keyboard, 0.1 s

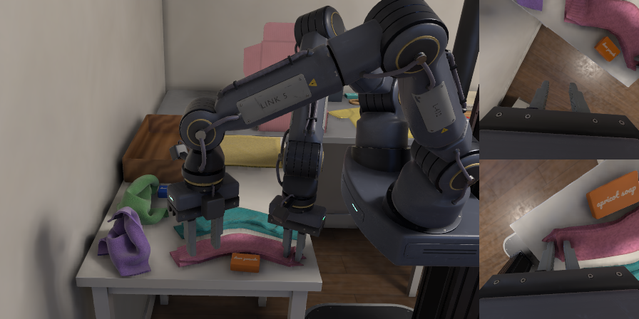R 135 586 783, 0 100 0, -90 0 43, 16. L -47 461 634, 0 100 0, 87 0 49, 35. Base. Camera 1371, 1 42 91, 100 -3 0

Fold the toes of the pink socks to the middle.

R> a1 x2
